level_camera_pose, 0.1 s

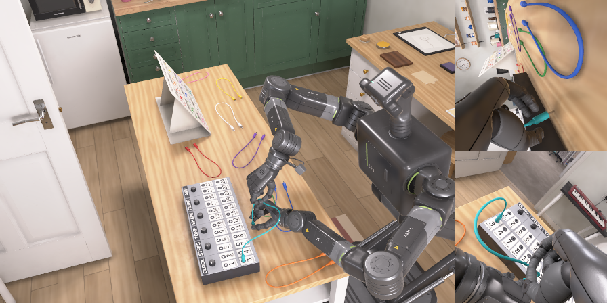R 45 1049 1016, 0 100 0, -88 0 -48, 0, tips 18 41 106, 20 49 106, 7 45 63, -10 43 56, -22 42 51. L 19 1172 1042, -81 59 5, -3 4 -100, 24, tips 15 -27 124, 24 -66 125, 6 -66 125, -10 -40 66, -21 -39 59. Base. Camera 1213, -4 63 78, 100 6 0
R511762504500600500412500452000t500500500i500500500m500500500r500500500l500500500 L505793510419559505497504400024t500500500i500500500m500500500r500500500l500500500 B500500500

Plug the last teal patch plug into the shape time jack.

Rt503520486i504482487m500500501l501499500 L504794511419559505497504400024t500501500i500499500m500499500r500500499
